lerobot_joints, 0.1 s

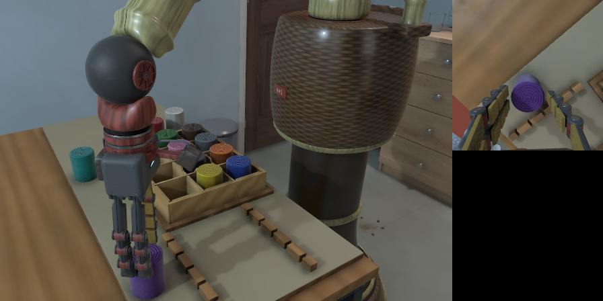R joints -32 62 25 44 0 49 62, 686 406 856, 0 0 -100, -50 -87 0, 64. Torso joints 366. Base. Camera 757 877 1257, -36 -81 -45, -91 41 0
{"j1.pos": -31.8, "j2.pos": 61.7, "j3.pos": 24.5, "j4.pos": 44.3, "j5.pos": -0.4, "j6.pos": 49.0, "j7.pos": 62.0, "grip.pos": 48, "t1.pos": 366.3, "forward.pos": 0.0, "left.pos": 0.0, "turn_left.pos": 0.0}

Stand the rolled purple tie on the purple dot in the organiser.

{"j1.pos": -31.8, "j2.pos": 61.8, "j3.pos": 24.5, "j4.pos": 44.3, "j5.pos": -0.4, "j6.pos": 49.0, "j7.pos": 62.0, "grip.pos": 39, "t1.pos": 366.3, "forward.pos": 0.0, "left.pos": 0.0, "turn_left.pos": 0.0}
